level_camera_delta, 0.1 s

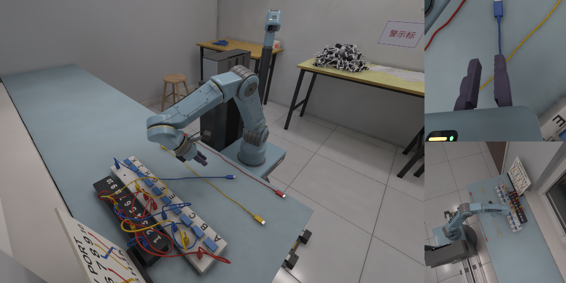R -23 474 504, 67 74 5, 14 -7 -99, 19. Base. Camera 555, 1 60 80, 100 -2 0

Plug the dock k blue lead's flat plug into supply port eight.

R531513490507505485500 B500500500
